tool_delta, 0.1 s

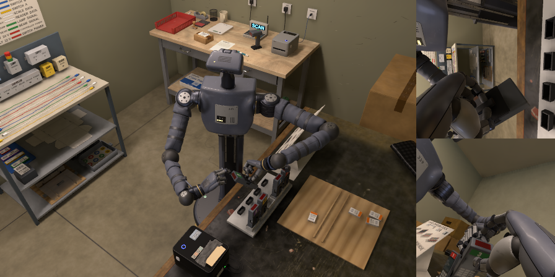R 40 1268 1159, 82 36 44, 37 -93 6, 45, tips 15 17 125, 23 77 126, 7 77 125, -10 40 66, -21 39 59. L 144 1311 1183, -59 77 -26, 30 -10 -95, 3, tips 18 -33 107, 18 -57 109, 7 -45 63, -10 -43 56, -22 -42 51. Base. Camera 2362, -3 66 75, 100 4 0

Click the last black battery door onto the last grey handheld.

R500500500500500500501t500500500i500500500m500500500r500500500l500500500 L497491509503495509497t501483490i504517487m500500500r500500500l501500500 B500500500
